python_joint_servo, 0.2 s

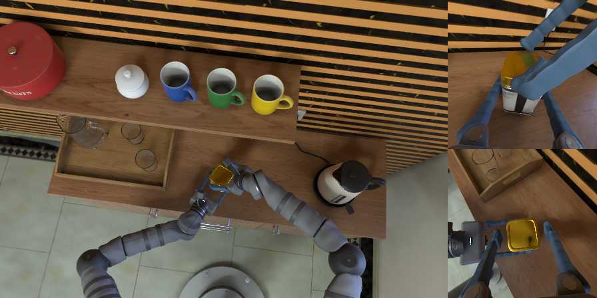R joints 90 11 -104 72 -94 51 157, 642 119 131, 21 52 -83, 93 -38 0, 98. L joints 47 45 -79 106 -3 -45 -87, 643 119 59, 86 -35 -36, -38 -93 0, 73. Camera 384 75 1405, 27 4 -96, 18 -98 1
right.servo_j([1.572, 0.186, -1.806, 1.263, -1.637, 0.886, 2.748])
right.gripper.move(0.098)
left.servo_j([0.824, 0.784, -1.382, 1.845, -0.049, -0.784, -1.517])
left.gripper.move(0.073)

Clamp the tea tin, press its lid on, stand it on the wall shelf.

right.servo_j([1.591, 0.173, -1.796, 1.248, -1.624, 0.911, 2.736])
left.servo_j([0.825, 0.784, -1.383, 1.846, -0.044, -0.786, -1.518])
left.gripper.move(0.063)
